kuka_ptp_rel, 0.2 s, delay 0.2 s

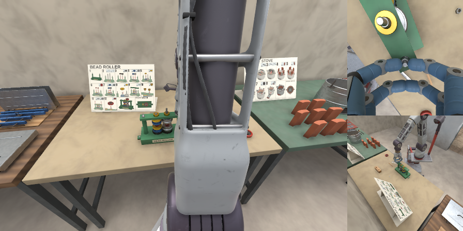R joints 55 12 123 0 45 16, 546 -344 142, 0 -1 -100, 33 -94 1, 7, tips 19 -11 131, 18 12 131, -18 5 129, -18 -5 129. Torso joints 344. Head -56 37. Camera 283 118 530, 45 -66 -60, -82 -57 0

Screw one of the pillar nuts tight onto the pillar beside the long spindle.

PTP_REL {A1 -0.08, A2 -0.25, A3 0.29, A4 0.05, A5 -0.06, A6 5.10}
GRIP(0.0)
SET_index({index_x 0.0, index_y -0.9, index_z -0.8})
SET_middle({middle_x 0.0, middle_y 0.0, middle_z -1.0})
SET_ring({ring_x 0.0, ring_y 0.0, ring_z -1.0})
